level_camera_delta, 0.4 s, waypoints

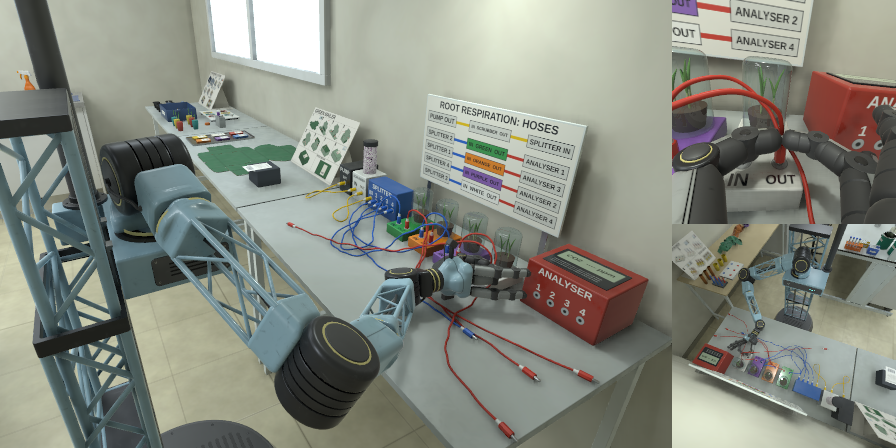R 413 584 964, 91 3 41, 41 -6 -91, 0, tips 0 -15 158, 30 105 171, 0 8 161, -30 104 171. Base. Camera 659, 0 43 90, 100 0 0

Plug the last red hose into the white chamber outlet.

R501506498499500500500t500512493i500494503m500482488r500494503 B500500500
